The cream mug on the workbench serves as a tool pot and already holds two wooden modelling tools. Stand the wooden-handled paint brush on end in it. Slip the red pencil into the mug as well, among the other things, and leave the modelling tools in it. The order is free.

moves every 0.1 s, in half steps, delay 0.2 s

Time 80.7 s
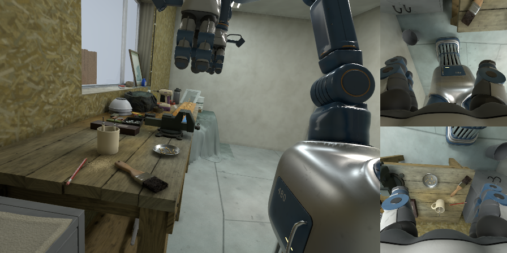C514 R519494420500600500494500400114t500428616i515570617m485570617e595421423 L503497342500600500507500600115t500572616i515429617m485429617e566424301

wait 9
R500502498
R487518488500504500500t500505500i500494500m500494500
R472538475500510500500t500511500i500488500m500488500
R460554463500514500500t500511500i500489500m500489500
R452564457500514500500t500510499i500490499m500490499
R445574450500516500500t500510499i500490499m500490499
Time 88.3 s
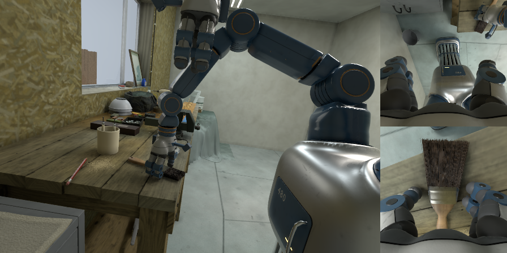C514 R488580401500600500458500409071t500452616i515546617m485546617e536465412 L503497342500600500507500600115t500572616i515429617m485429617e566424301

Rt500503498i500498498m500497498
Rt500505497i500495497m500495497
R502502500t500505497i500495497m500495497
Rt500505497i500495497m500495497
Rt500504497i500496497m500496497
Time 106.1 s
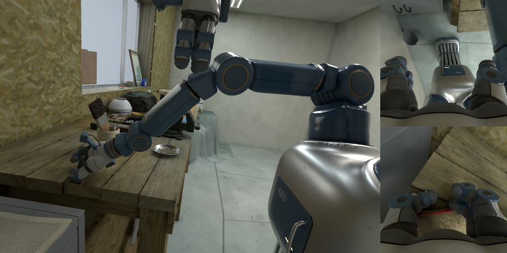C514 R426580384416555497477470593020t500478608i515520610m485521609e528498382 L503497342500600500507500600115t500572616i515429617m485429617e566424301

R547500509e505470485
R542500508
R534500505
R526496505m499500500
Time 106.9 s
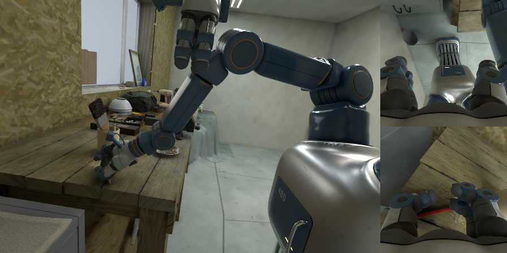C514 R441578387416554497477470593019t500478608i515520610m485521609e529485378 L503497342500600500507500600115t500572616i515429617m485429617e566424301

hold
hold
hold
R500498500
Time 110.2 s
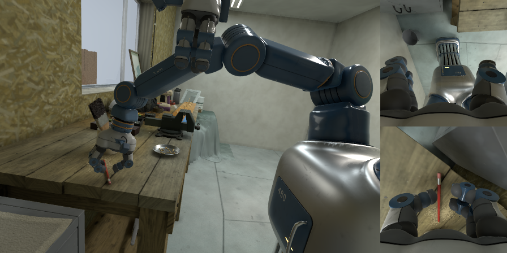C514 R451574379479597489415476453019t500478608i515520610m484521609e530485375 L503497342500600500507500600115t500572616i515429617m485429617e566424301

R502500500
R500506500
R500510500498502500500
R500512502
R500510500500502500500
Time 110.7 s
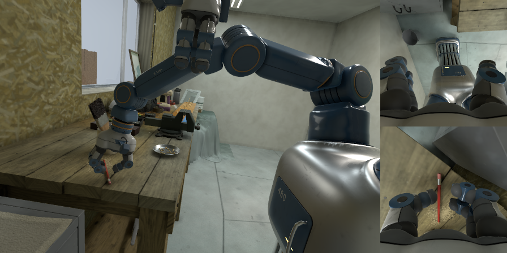C514 R451575379479597489415476453019t500478608i515520610m484521609e530485375 L503497342500600500507500600115t500572616i515429617m485429617e566424301

R500510500500502500500
R500510500
R500510500500502500500
R500510500
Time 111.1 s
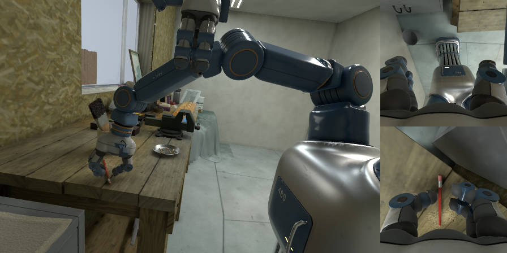C514 R451578379479597489414476454019t500478608i515520610m484521609e530487375 L503497342500600500507500600115t500572616i515429617m485429617e566424301

R500510502
R500510502
R500510500
R502510500
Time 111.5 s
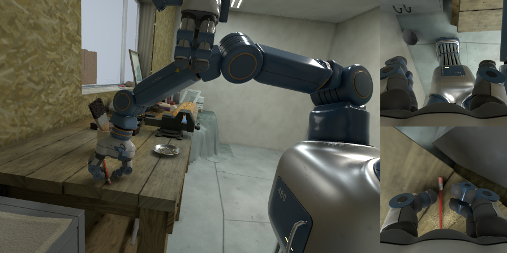C514 R451580379479597489414476455019t500478608i515520610m484521609e529489375 L503497342500600500507500600115t500572616i515429617m485429617e566424301

R502512500t500499500
R500516498
R500498500
R500496498t500496503
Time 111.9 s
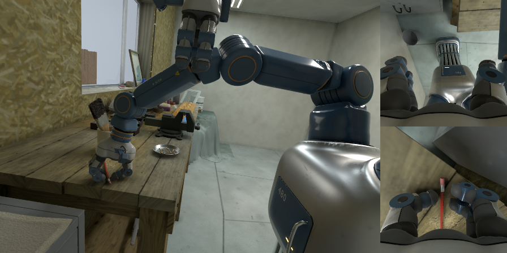C514 R451582380478597489414476455018t500480607i515520610m484521609e529491376 L504497342500600500507500600115t500572616i515429617m485429617e566424301

hold
hold
hold
hold
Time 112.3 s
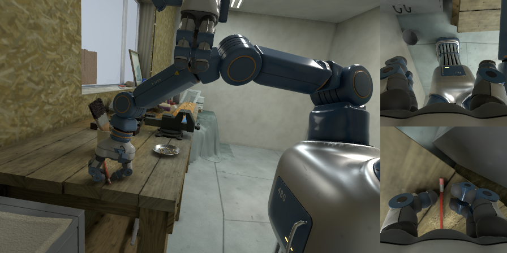C514 R451581380479597489414476455019t500479607i515520610m484521609e529490375 L503497342500600500507500600115t500572616i515429617m485429617e566424301

R500502500t500502501i500496500m500497500
Rt500504501i500495500m500495500
Ri500495500
Rt500505501i500494500m500495500
Rt500505500i500494501m500494500
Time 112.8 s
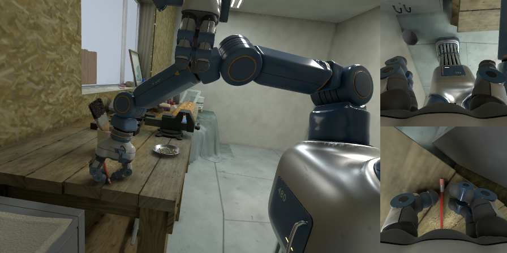C514 R451581380479597489414476455014t500481608i515517610m484518610e529490375 L504497342500600500507500600115t500572616i515429617m485429617e566424301

Rt500505500i500493502m500494502
Rt500505500i500493501m500493502
Rt500505500i500494499m500493500
Rt500502500i500499500m500497499
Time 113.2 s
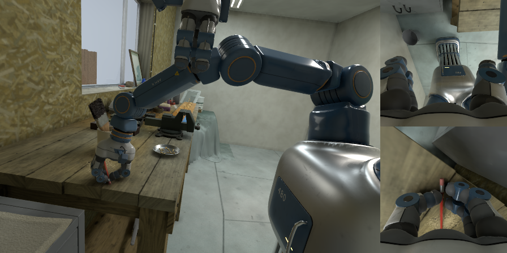C514 R451582379479597489414476455003t500487608i515512612m484513611e529491375 L503497342500600500507500600115t500572616i515429617m485429617e566424301

Rt500502498i500498499m500497498
R500498500
R500494500t500502498i500497498m500498499
R502486500
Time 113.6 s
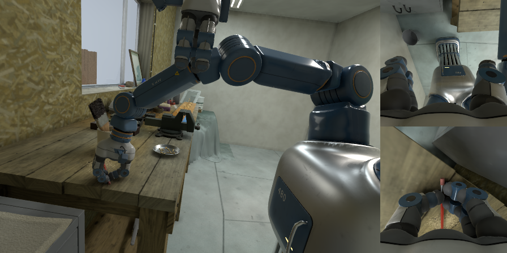C514 R451582379479597489414476455000t500489608i515509612m484509611e529491375 L503497342500600500507500600115t500572616i515429617m485429617e566424301

R502472500t500503498i500497498m500498500
R500462500i500496498
R500454500m500498499
R500450500t500504497i500495497m500497498
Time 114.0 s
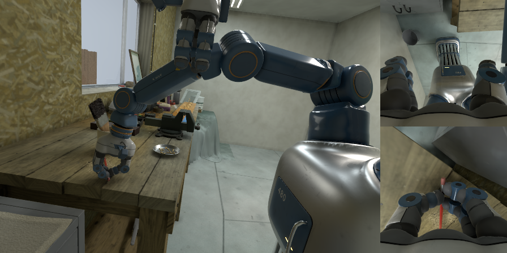C514 R451577379478597489414476455000t500489607i515508611m484508611e529488375 L503497342500600500507500600115t500572616i515429617m485429617e566424301

R502458500t500505497
R502468500t500506496i500495496m500496497
R502482500i500494495
Rt500506495i500493495m500495497
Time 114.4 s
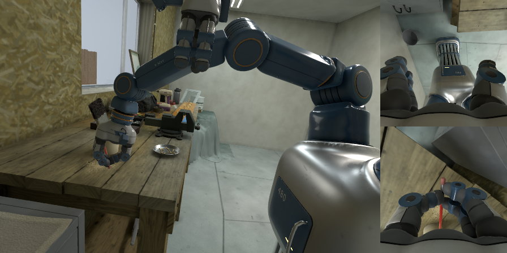C514 R451568379478597489414476455000t500489608i515508612m484508611e531481374 L503497342500600500507500600115t500572616i515429617m485429617e566424301

Rt500507495
hold
R502498502496502499500t500508494i500492494m500494496
R507490505487508498500
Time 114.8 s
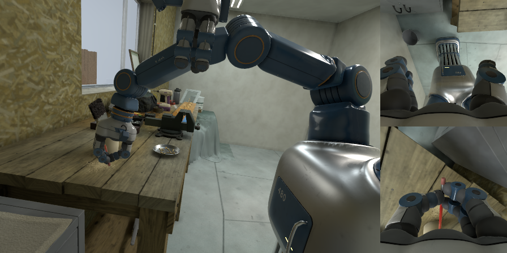C514 R451567379479597489414476455000t500490608i515508612m484507612e531480374 L503497342500600500507500600115t500572616i515429617m485429617e566424301

R512480508479516498500
R514472509469522498500
R513470512463528497500t500508493i500491493m500494495
R507466515457532499500
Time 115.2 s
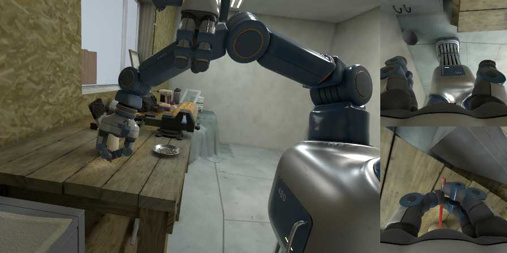C514 R453564380478595479410472466000t500490608i515508612m484507612e531477377 L503497342500600500507500600115t500572616i515429617m485429617e566424301

R504462518453534499500
R498456523451534502500e508470578
R491452528452536504500
R487448535452536506500
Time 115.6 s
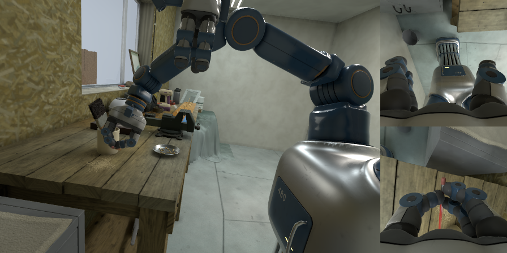C514 R454556384471584455406467499000t500490608i515508612m484507612e532469389 L503497342500600500507500600115t500572616i515429617m485429617e566424301

R485446538453536508500
R482444544455536511500
R480442553458536513500
R482440561458536513500
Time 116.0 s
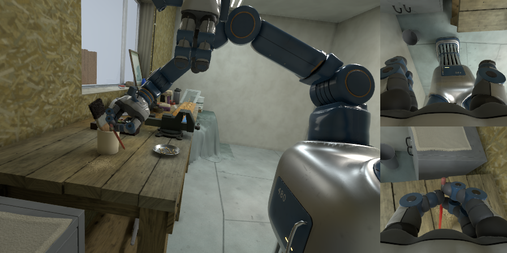C514 R451545392452563439412469537000t500490608i515508612m484507612e535464405 L503497342500600500507500600115t500572616i515429617m485429617e566424301

R483440569458536515500
R484440575460536516500
R485440578462536516500
R490442582465534517500
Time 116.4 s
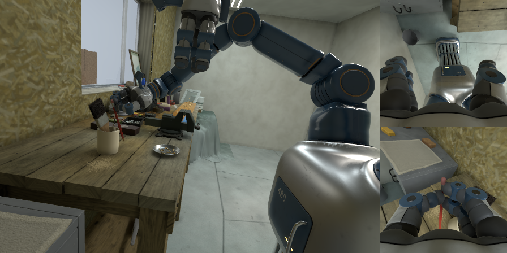C514 R447532406429537439430478568000t500490608i515508612m484507612e539461418 L503497342500600500507500600115t500572616i515429617m485429617e566424301

R495448578469530517500
R500456571474528513500
R502464563478524513500
R504470552484520511500
